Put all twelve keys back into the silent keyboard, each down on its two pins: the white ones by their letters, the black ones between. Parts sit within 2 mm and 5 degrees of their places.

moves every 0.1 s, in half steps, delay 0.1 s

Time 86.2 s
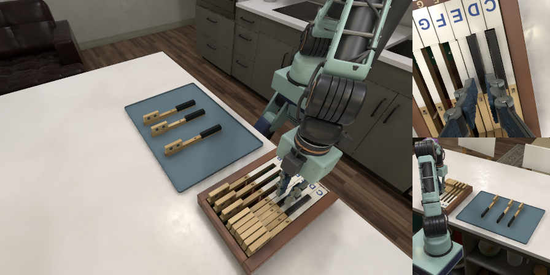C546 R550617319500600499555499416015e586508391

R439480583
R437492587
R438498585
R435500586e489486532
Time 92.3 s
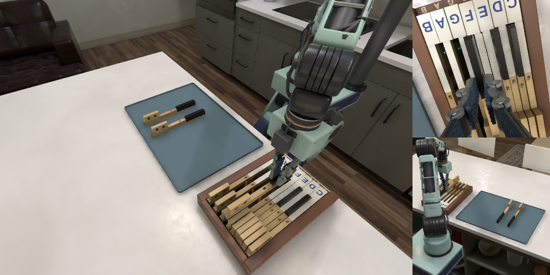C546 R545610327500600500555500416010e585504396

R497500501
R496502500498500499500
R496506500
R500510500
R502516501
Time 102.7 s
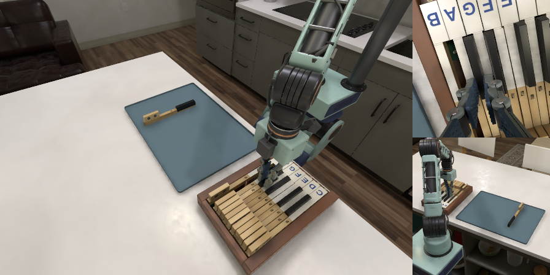C546 R541622333501600499555499416010e581506396

hold
R500500500500500500510
R500500500500500500505
hold
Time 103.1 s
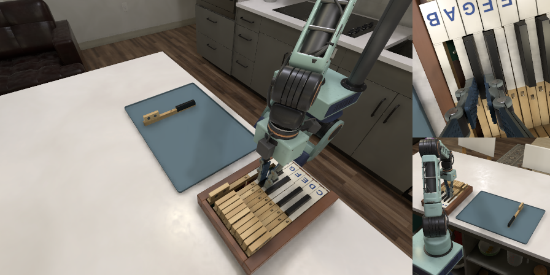C546 R541623332501600499555499416017e581506396

hold
R499496502
R496476504
R488456514
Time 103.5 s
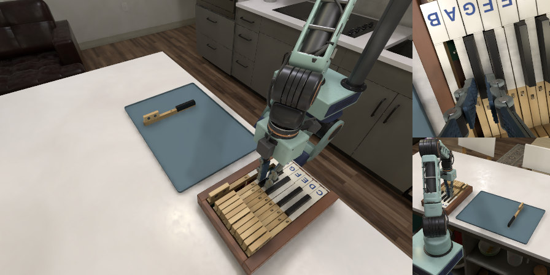C546 R541622333501600499555499416015e581505396

R470454543
R450464574
R439480588
R435492591
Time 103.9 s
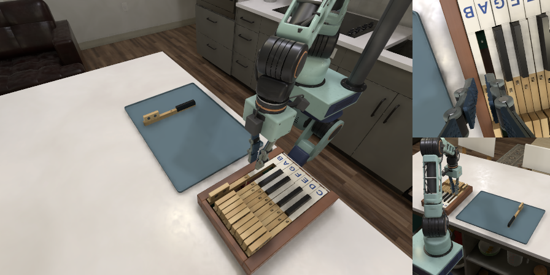C546 R533613344500600499555499416015e581501404

R435498591
R435500591
R437500592
R438502590
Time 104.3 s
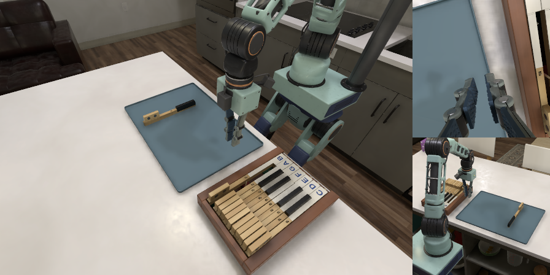C546 R519612364501600499555499416015e577498412

R435500591
R435500591502500501500e480500517
R438500590e480502514
R439500588
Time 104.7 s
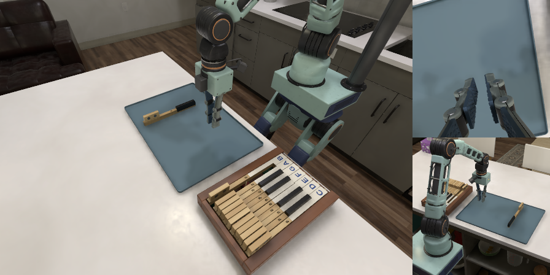C546 R505613384501600499555499416015e573497418

R435500591
R435500591
R435502591
R436504589
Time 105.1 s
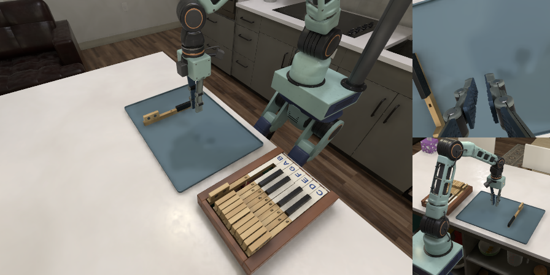C546 R491613404501600499555499417015e566499422

R440512586
R445518580
R456528563
R467534544
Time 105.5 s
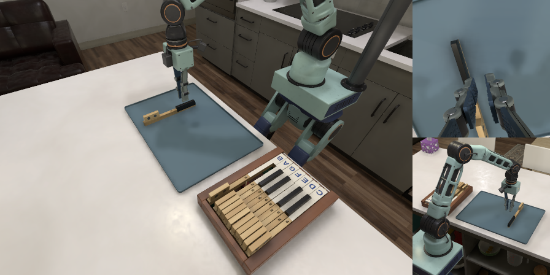C546 R478616422501600499555499416015e556503426

R482530522
R494522508
R499514502
hold
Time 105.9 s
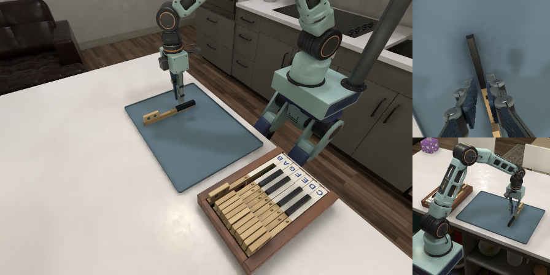C546 R475622426500600500555500417015e550506427

R502500501
hold
hold
hold
R500510500500500500507
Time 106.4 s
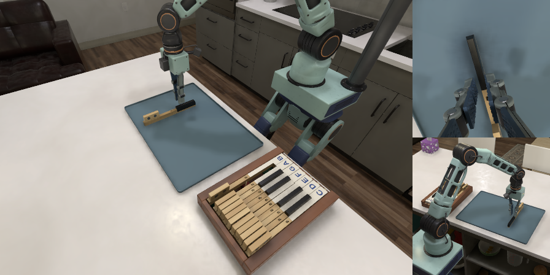C546 R475622426500600500555500416015e550506427

R501522498
R501528498
R500526500
R500520500
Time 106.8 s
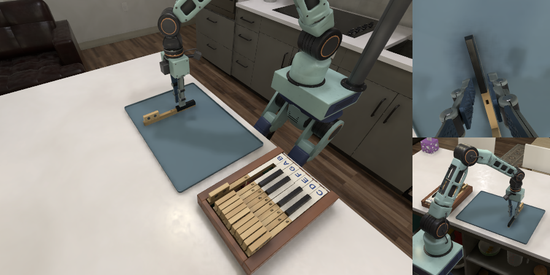C546 R475626426500600500555500417022e549507427

R500514500
hold
hold
R500500500
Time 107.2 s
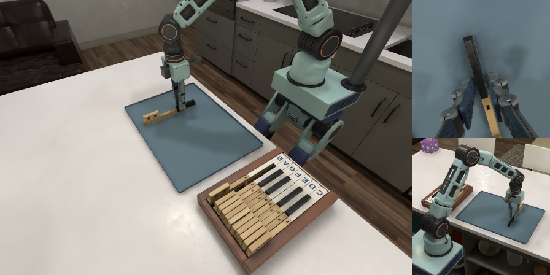C546 R475629426500600500555500416022e547509427

hold
R500500500500500500478
hold
hold
hold
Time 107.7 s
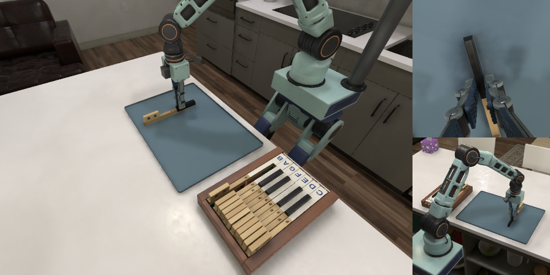C546 R475629426500600500555500416011e547509427

hold
hold
R500496500
R500474500
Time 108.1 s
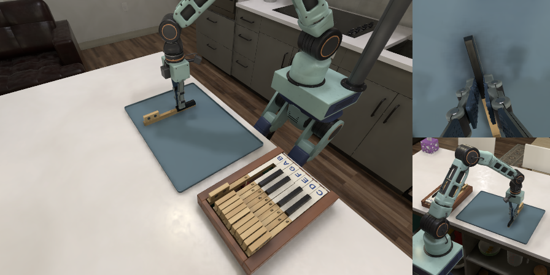C546 R475629426500600500555500416010e547509427

R501448498
R510422485
R522412469
R538426445
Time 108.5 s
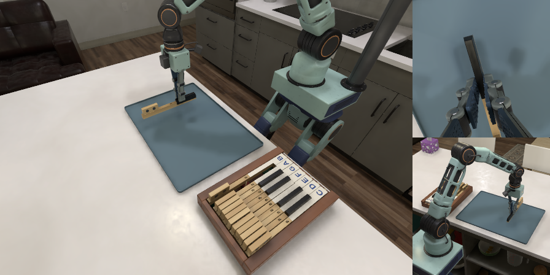C546 R477616424500600500555500416010e552505428

R552452425
R561476412
R565490409
R564498411
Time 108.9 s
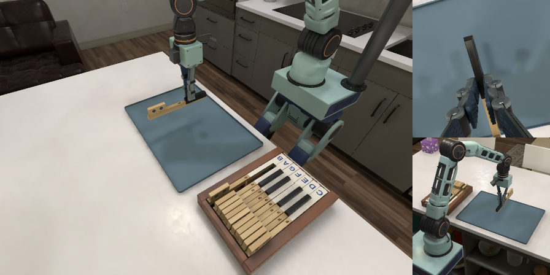C546 R489607407500600500555500416010e564498426

R562498410
R562498410e534494477
R564500411
R562500410
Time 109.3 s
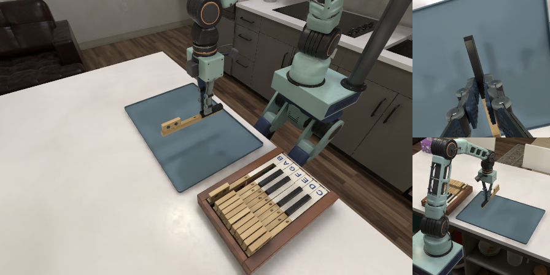C546 R502607388500600500555500416010e572496421

R563500408
R562500410
R565500409
R564500411
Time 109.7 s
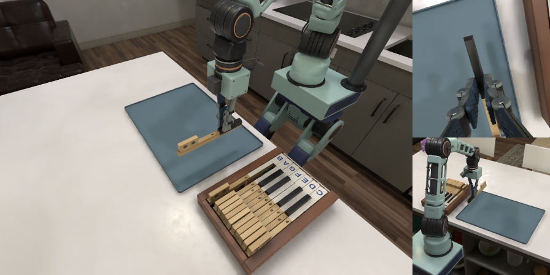C546 R516607368500600500555500416010e577496416

R561500412
R559502416
R557504417
R547508432
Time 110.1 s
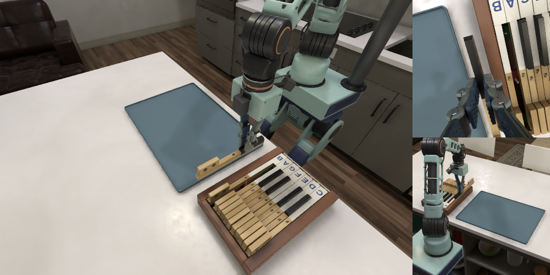C546 R530607349500600500555500416010e581498410

R537512447
R523514467
R512514481
R504508493
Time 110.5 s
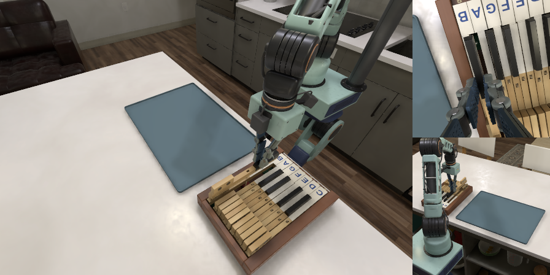C546 R537610339500600500555500416010e582500404

hold
hold
hold
R499504502
R499508502497500501500
